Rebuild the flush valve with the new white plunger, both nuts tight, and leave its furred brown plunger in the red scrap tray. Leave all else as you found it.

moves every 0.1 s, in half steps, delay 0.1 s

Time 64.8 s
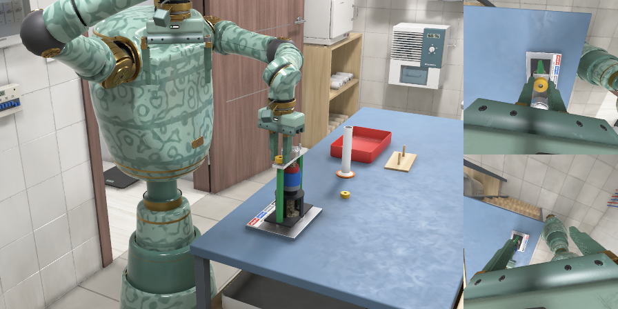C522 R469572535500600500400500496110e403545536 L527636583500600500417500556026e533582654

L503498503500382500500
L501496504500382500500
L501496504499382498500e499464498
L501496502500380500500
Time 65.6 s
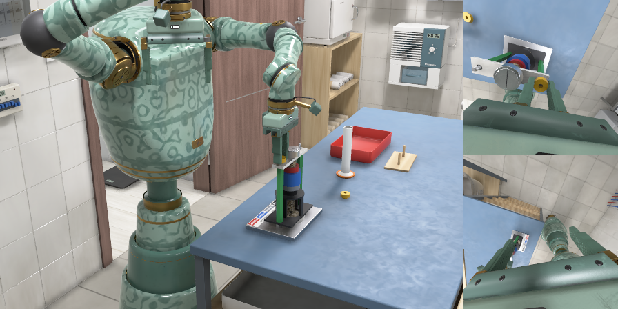C522 R469572535500600500400500496110e403545536 L528635583500600500462500407026e532570654

L499496503500382500500e488464495
L501496502500388500500
L500496500499430498500
L500496500499476498500
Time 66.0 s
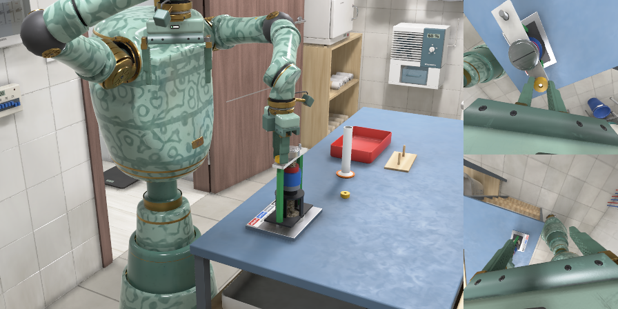C522 R469572535500600500400500496110e403545536 L528635583500600500543500410026e530564653

L500496500500496500500
hold
L500496500500508500512
L500496500500550500500
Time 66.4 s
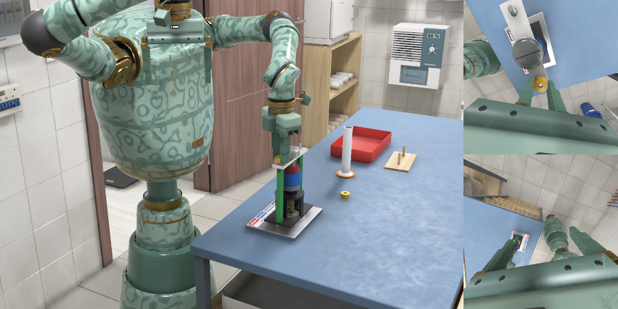C522 R469572535500600500400500496110e403545536 L528635583501600500546500411026e529563653

L498498501500594500500
L499502503500614500500
L501502502500618500500
L501500502500618500500
